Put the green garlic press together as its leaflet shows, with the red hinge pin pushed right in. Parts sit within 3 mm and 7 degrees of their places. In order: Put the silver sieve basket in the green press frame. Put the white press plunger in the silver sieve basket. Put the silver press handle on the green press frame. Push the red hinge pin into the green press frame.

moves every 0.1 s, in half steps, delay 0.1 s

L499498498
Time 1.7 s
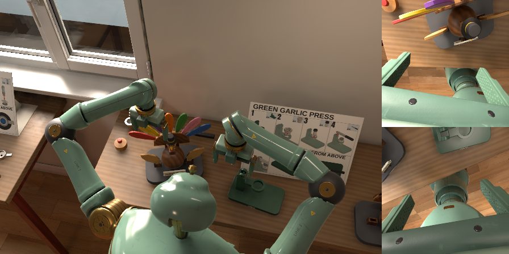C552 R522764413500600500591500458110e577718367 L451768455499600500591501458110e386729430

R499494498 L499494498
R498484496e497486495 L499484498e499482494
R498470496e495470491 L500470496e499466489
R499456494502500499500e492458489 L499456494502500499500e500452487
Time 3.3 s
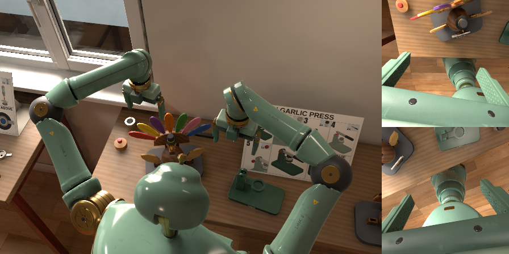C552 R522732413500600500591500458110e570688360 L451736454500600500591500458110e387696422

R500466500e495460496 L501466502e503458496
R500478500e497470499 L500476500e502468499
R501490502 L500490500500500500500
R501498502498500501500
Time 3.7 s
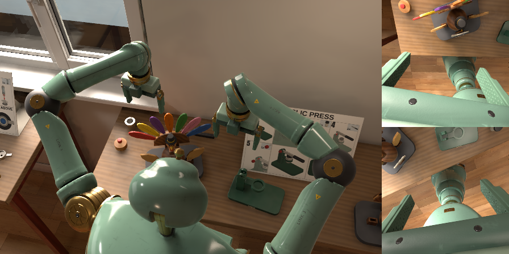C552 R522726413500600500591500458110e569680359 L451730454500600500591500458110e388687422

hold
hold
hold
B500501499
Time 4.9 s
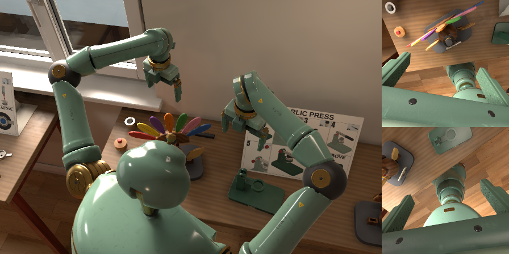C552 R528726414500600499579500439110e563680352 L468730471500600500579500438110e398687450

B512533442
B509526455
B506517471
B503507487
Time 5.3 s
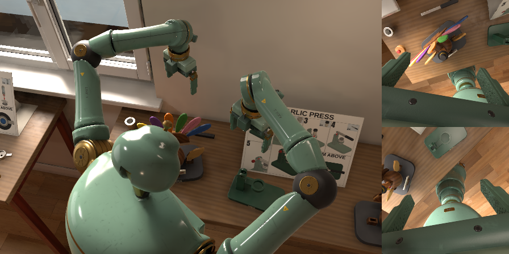C552 R532726414500600499569500427110e556680347 L482730479500600500568500427110e410687471

hold
hold
hold
hold
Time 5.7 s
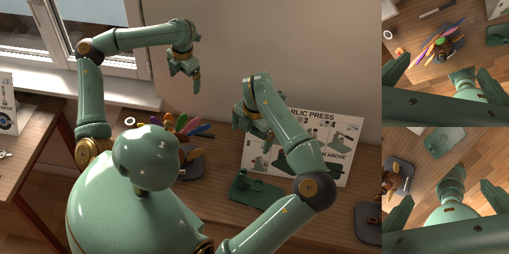C552 R533726413500600500568500426110e555680346 L483730479500600500567501426110e412687474

hold
hold
hold
hold
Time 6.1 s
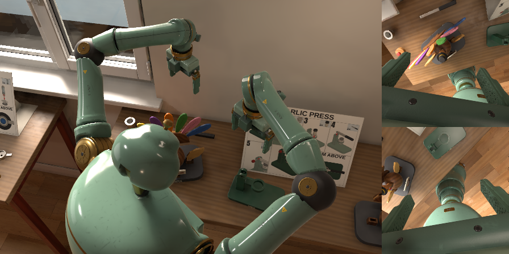C552 R533726414500600499568500426110e555680346 L483730480500600500567500426110e412687474

hold
R506508499500502500460 L493508504500506500470
R516522496 L484518509500514500500
R530544493500506500500 L469536519500526500500
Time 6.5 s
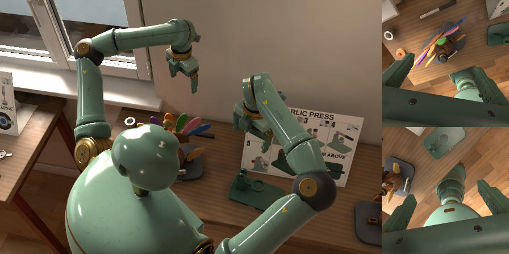C552 R534727414500600499567500426086e556680346 L482731480500600500565500424084e412688474

R543562490500508500500 L454552528500538500500
R555580488500510500500 L440568535500548500500
R561588487500512500500 L433578539500554500500
R565592485500512500500 L431582540500556500500
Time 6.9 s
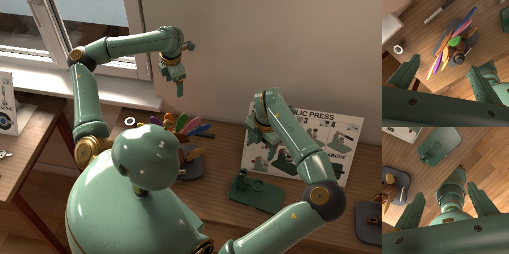C552 R543741412499600499563500422070e562687343 L472743486500600500540500408080e403698477

R565594485502512499500 L430582538500554500500
R567596484501512497500 L430582538500554500500
R565594485499512498500 L430580538503554501500
R566594487500512500500 L428582539503556501500
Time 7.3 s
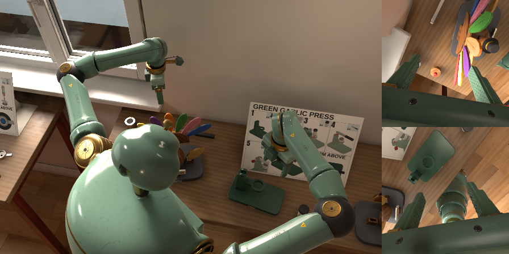C552 R557761409500600500556500417070e569698339 L458761495500600500502500400080e390713477

R568594486502512499500 L428582539500556500500
R567594484502512499500 L428582539500556500500
R565594485500512500500 L430580538502556499500
R565594485499512498500 L431580540502556499500
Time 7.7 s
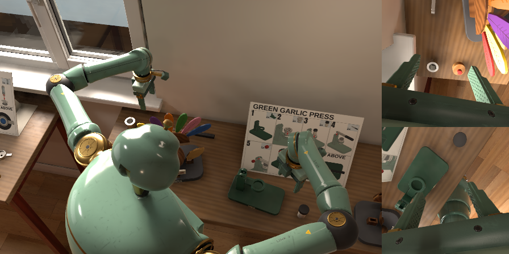C552 R571781406499600500548500412070e573710336 L443778503500600499462499408080e378723473

R565592485501512497500 L431580540503556501500
R563592486502512499500 L431582540503556501500
R560588488502512499500 L432582537502556499500
R547576490502510499500 L436584537502556499500
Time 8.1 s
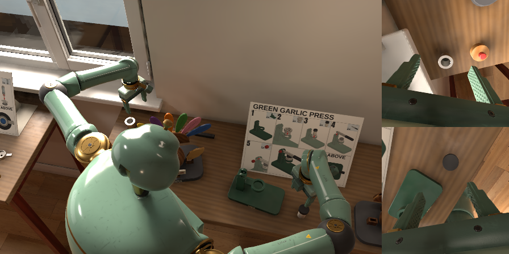C552 R584801403499600500540500408070e575722335 L428795511500600499429499430080e372726469

R533560493501506497500 L443582533502554499500
R519538497 L457572526502544499500
R509518500 L469558519502530499500
R503506501 L482538510503518501500
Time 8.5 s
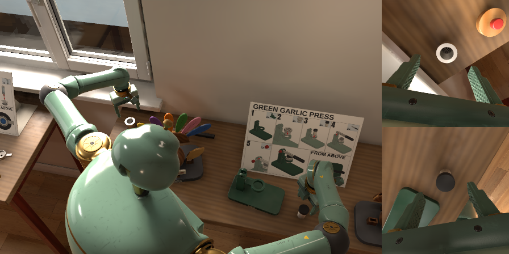C552 R590813402500600499537500407070e575730337 L417812517500600499409500459080e372728469

L495520503
L500506500
L500500500500500500500
hold
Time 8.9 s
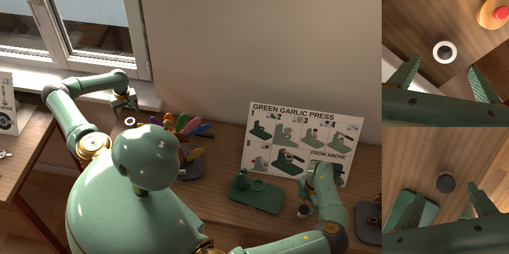C552 R590813402500600500537500407070e575730337 L416816518500600500407500464080e373729470

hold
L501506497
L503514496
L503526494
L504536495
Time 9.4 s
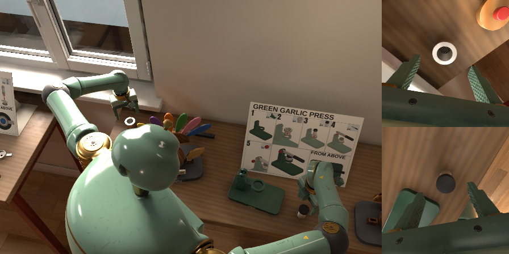C552 R590813402500600500537500407070e575730337 L416817518500600500407499464080e374729470

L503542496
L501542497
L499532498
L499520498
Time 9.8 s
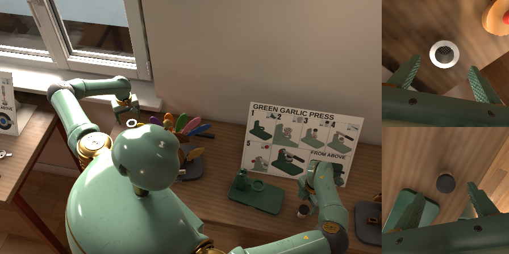C552 R590813402500600500537500407070e575730337 L416826517500600500407499464080e377731472

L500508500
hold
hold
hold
